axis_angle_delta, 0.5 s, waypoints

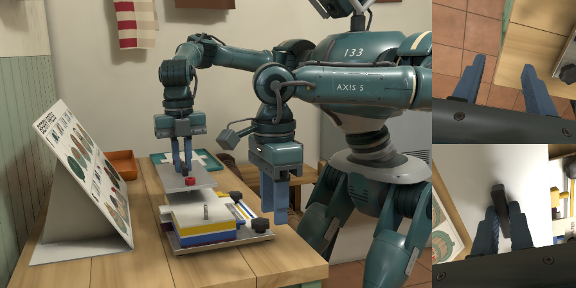R 547 -65 122, -1 2 -100, -94 33 1, 14. L 554 251 117, 0 -1 -100, -32 -95 1, 43. Base. Camera 977 726 381, -54 -81 -23, -83 56 -4

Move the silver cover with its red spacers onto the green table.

right position: -2.7 -12.8 -0.3; rotation: -0.53 0.83 0.16 0.2; gripper: 0.0
left position: 0.0 0.0 0.1
base: 0.0 0.0 0.0
